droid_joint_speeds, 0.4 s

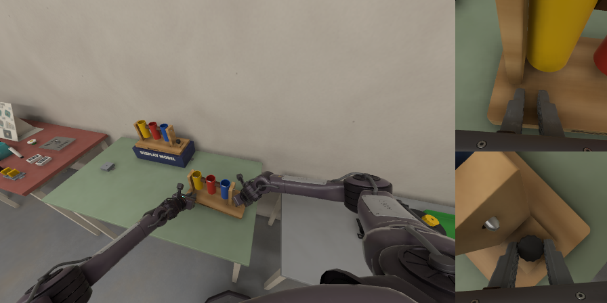R joints 51 48 -86 88 -37 -30 -82, 524 -204 61, 38 9 -92, 24 -97 0, 29. L joints 39 19 -73 55 -7 -8 -128, 638 29 38, 63 -45 -63, -59 -81 0, 14. Torso joints 880. Base. Camera 136 -25 798, 71 -21 -68, -28 -96 0

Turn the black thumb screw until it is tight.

[0.07, 0.05, -0.09, -0.03, 0.05, 0.24, -0.37, 0.60, 0.00, -0.01, 0.00, -0.01, 0.00, 0.00, 0.00, 0.87, 0.000, 0.000, 0.000, -0.002]
